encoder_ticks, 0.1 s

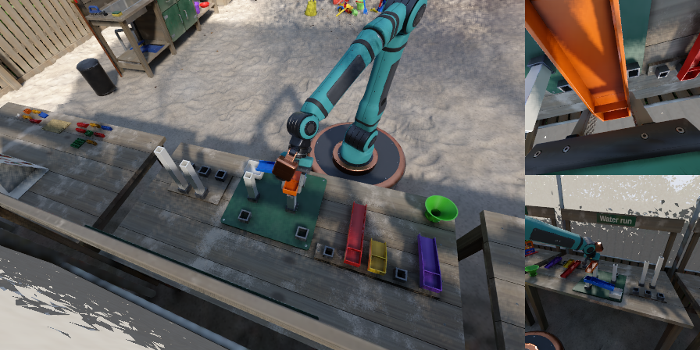R joints 23 -7 119 26 37 -42, 659 -188 160, 60 3 -80, -5 100 0, 50. Camera 1101 -25 893, -50 -31 -81, -40 91 -11
2308,1972,3398,2344,2466,1565,50

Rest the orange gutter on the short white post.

2307,1973,3399,2345,2464,1565,38
